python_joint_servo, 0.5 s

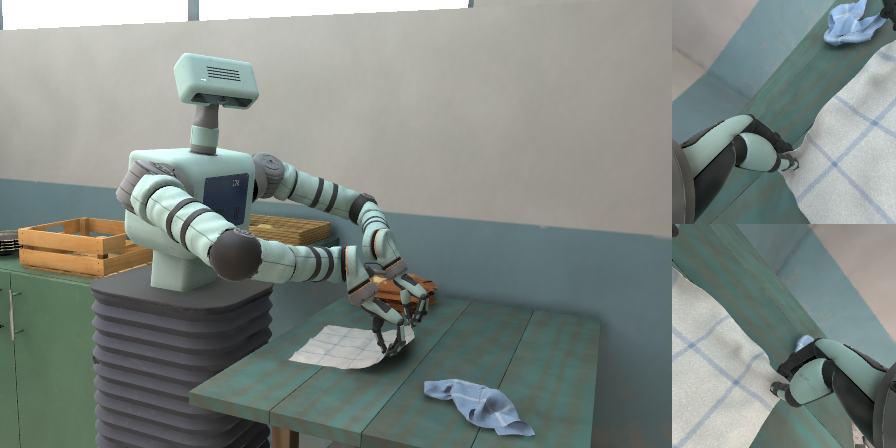R joints 72 37 -77 97 60 -85 107, 539 -54 851, 0 0 -100, 100 4 0, 0, tips 13 33 103, 18 46 104, 4 47 104. L joints 61 51 -67 106 58 -84 100, 532 154 852, 0 0 -100, -100 -2 0, 0, tips 13 -34 106, 18 -43 106, 3 -40 106. Torso joints 249. Base. Camera 926 -1256 1324, -39 91 -16, 92 40 3
right.servo_j([1.265, 0.647, -1.343, 1.686, 1.043, -1.489, 1.862])
right.gripper.move(0.000)
right.move_thumb(0.013, 0.033, 0.103)
right.move_index(0.018, 0.046, 0.104)
right.move_middle(0.004, 0.047, 0.104)
left.servo_j([1.073, 0.892, -1.176, 1.842, 1.009, -1.460, 1.739])
left.gripper.move(0.000)
left.move_thumb(0.013, -0.034, 0.106)
left.move_index(0.018, -0.043, 0.106)
left.move_middle(0.003, -0.040, 0.106)
torso.move(0.249)
base.move(0.000, 0.000, 0.000)

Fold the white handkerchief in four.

right.servo_j([1.266, 0.648, -1.342, 1.686, 1.043, -1.488, 1.861])
right.move_thumb(0.013, 0.036, 0.102)
right.move_index(0.017, 0.044, 0.104)
left.servo_j([1.077, 0.890, -1.174, 1.837, 1.015, -1.460, 1.734])
left.move_thumb(0.014, -0.048, 0.101)
left.move_index(0.016, -0.034, 0.102)
left.move_middle(0.004, -0.036, 0.103)
